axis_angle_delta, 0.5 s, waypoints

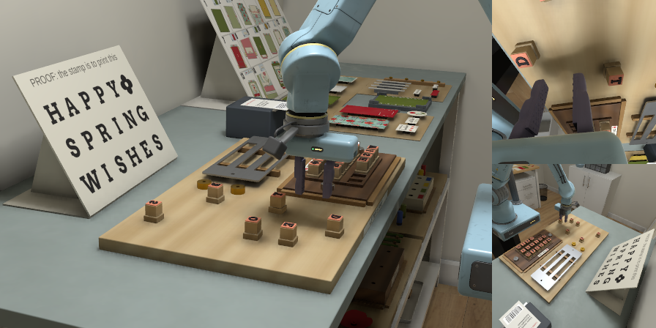R 429 211 904, 0 0 -100, 100 0 0, 32. Camera 135 1246 1287, 34 -89 -31, -93 -36 2

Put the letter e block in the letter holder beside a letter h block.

position: 1.0 7.8 -1.1; rotation: 0.82 -0.32 0.47 0.2
